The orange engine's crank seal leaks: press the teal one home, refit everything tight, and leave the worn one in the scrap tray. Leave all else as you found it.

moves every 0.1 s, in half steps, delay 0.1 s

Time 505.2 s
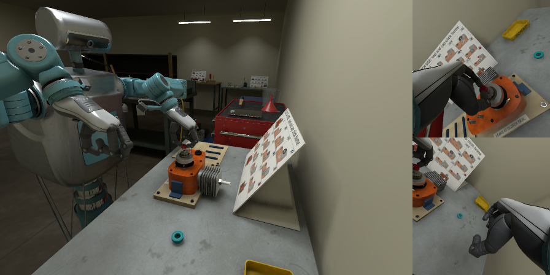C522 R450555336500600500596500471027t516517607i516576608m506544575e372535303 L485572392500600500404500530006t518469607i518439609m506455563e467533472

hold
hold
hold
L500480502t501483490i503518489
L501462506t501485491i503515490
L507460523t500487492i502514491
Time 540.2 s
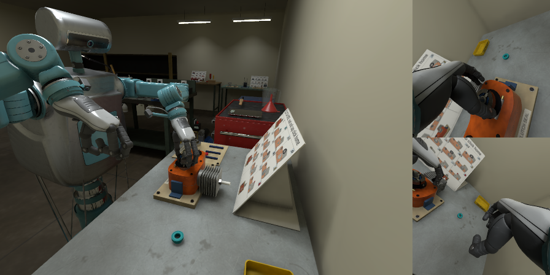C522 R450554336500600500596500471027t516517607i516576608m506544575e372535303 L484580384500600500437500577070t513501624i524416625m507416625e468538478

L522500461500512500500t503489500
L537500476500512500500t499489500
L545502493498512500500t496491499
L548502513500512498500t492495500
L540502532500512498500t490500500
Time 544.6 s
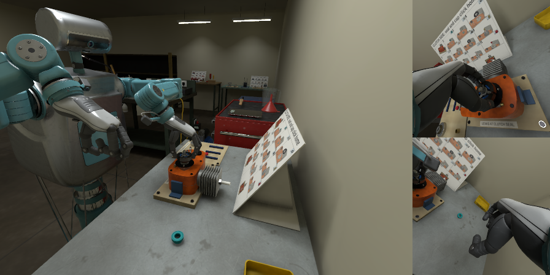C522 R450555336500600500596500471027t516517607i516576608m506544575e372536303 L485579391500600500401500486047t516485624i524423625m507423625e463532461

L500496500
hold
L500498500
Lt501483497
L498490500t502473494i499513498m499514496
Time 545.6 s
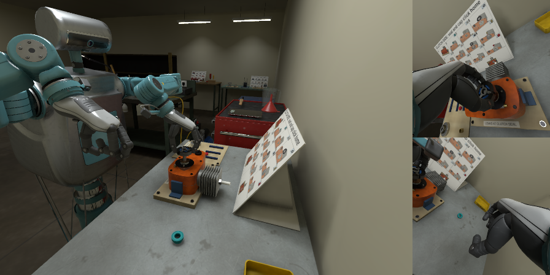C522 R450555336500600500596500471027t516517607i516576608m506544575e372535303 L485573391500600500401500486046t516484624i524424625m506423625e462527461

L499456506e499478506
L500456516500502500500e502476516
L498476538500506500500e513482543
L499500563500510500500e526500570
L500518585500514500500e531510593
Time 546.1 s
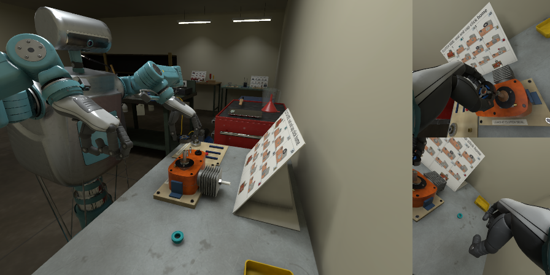C522 R450554336500600500596500471027t516517607i516576608m506544575e372535303 L484564397500600500401500490046t516484624i524424625m506423625e463520465

L501526599500516500500e527512610
L500526605500516500500
L496528607502516502500
L498530607502518502500
L500528607500518502500
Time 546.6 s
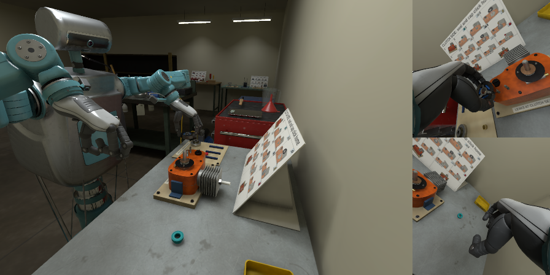C522 R450555336500600500596500471027t516517607i516576608m506544575e372535303 L484571423501600500400501504046t516484624i524424625m506423625e469524494

L498528607500516502500
L498528605502516500500
L500530605502518500500
L500532605500518500500
L499544595500516502500
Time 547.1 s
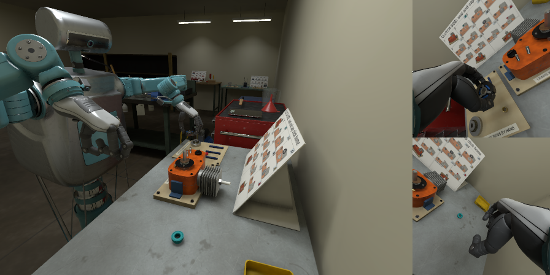C522 R450555336500600500596500471027t516517607i516576608m506544575e372535303 L484579452501600500402501521046t516484624i524424625m506423625e461531528

L499558581500514502500
L500574556
L500582532502504500500
L500580514
L500570504500500500500
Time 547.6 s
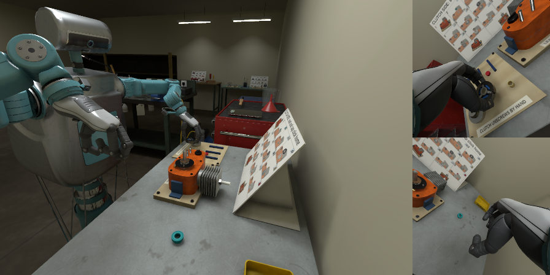C522 R450555336500600500596500471027t516517607i516576608m506544575e372535303 L484597468500600500405500530046t516484624i524424625m506423625e447540547

L500552500e504514496
L500536500t501471493i499515497m500515496
L500518500t500486498i499507499m500507499
Lt500501500i499500500m500500501
Li499499500m500499500
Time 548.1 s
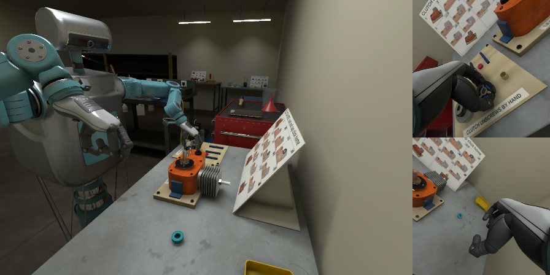C522 R450555336500600500596500471027t516517607i516576608m506544575e372535303 L484608468500600500404500530047t515485624i524423625m506423626e447544546

Lt500501500i500498500m500498500
Lt500501500i500498500m500498499
Lt500503500i500496500m500496500
Lt500509500i500491500m500491500
Lt500507500i500493500m500493500
Lt500504500
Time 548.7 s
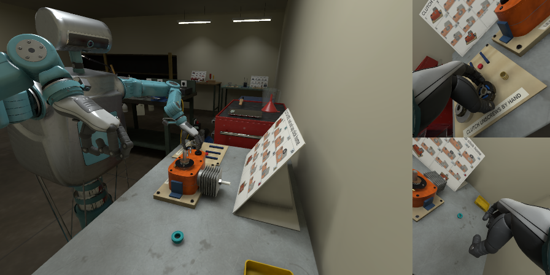C522 R450555336500600500596500471027t516517607i516576608m506544575e372535303 L484608468500600500404500530057t515490624i524418626m506417626e447544546

hold
hold
L500480500i500499500m500499500
L500456500t500502500i500497500m500498500
L500434498
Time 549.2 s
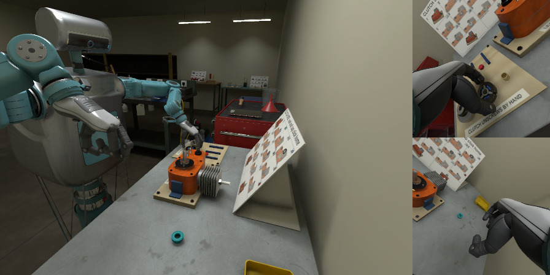C522 R450555336500600500596500471027t516517607i516576608m506544575e372535303 L484605468500600500404500529066t515494624i524413625m506413625e447544547

L499422494t500503500m500498500
L500418482500504500500t500503500i500498500m500497500
L500422468500508500500i500498500
L501438456500520500500e524470477
L502454445500532500500
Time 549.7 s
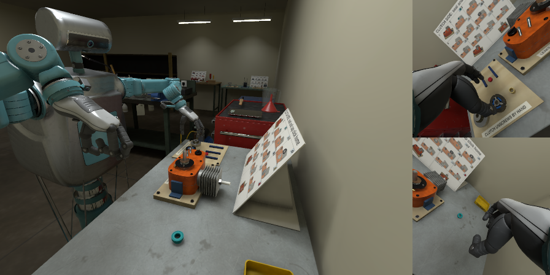C522 R450555336500600500596500471027t516517607i516576608m506544575e372535303 L484585463500600500406500534073t515497624i524409626m506409625e449537545

L503466435500536500500
L502472429500536500500
L501478423500538500500
L501478421498538500500
L501478421498538500500
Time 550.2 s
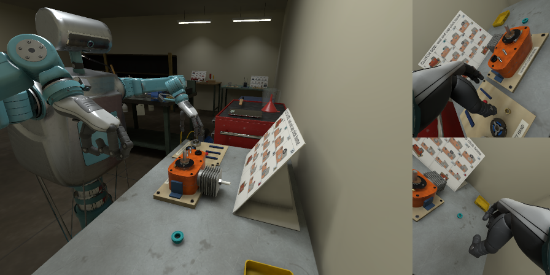C522 R450555336500600500596500471027t516517607i516576608m506544575e372535303 L484577445500600500423500563074t515498624i524409626m506409625e457532535

L501478423500536500500e530484442
L501478423500536500500
L501478421498538500500
L501478421498538500500
L501480423500536498500
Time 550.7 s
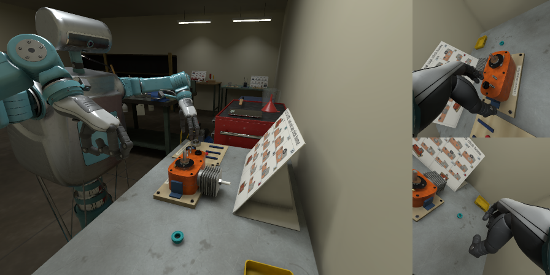C522 R450555336500600500596500471027t516517607i516576608m506544575e372535303 L484571424499600500449500586074t515498624i524409626m506409625e465529519

L501480421500536498500
L501478421498538500500
L501478423498538500500e510494424
L499480424500536500500
L500490430500536498500
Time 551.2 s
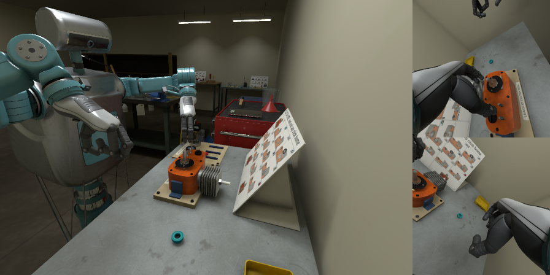C522 R450554336500600500596500471027t516517607i516576608m506544575e372535303 L485565403499600500481500598074t515498624i524409626m506409625e469529499

L501504439498532498500
L502528462498520500500
L500548480
L501558492
L502558498
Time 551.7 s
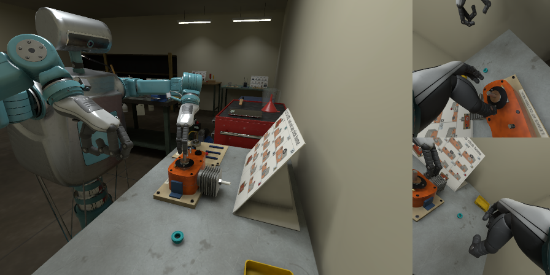C522 R450555336500600500596500471027t516517607i516576608m506544575e372535303 L485571391499600500500500600074t515498624i524409626m506409625e469533484

L500560502e501524506
L500556502
L500544500
L500532500
L500516500
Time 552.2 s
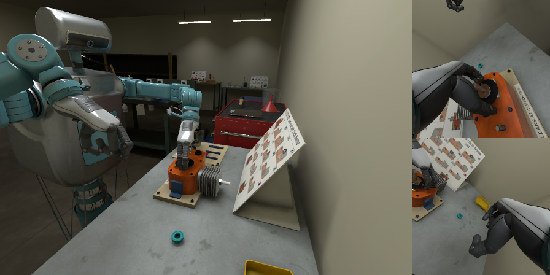C522 R450555336500600500596500471027t516517607i516576608m506544575e372535303 L485585391499600499500501600074t515498624i524409626m506409625e469540485

hold
hold
Lt500498500i500502500m500503500
Lt500495500i500504500m500505500
Li500504500
Lt500496500i500504500m500505500
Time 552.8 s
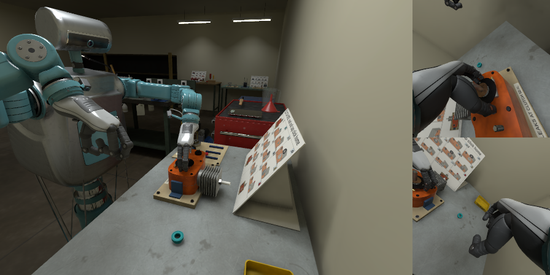C522 R450555336500600500596500471027t516517607i516576608m506544575e372535303 L485586391499600500500500600068t515495624i524412626m506412625e469541485

Lt500499500i500501500m500501500
hold
hold
Lt500499500m500501500
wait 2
L500494500
L500490500
L500488500
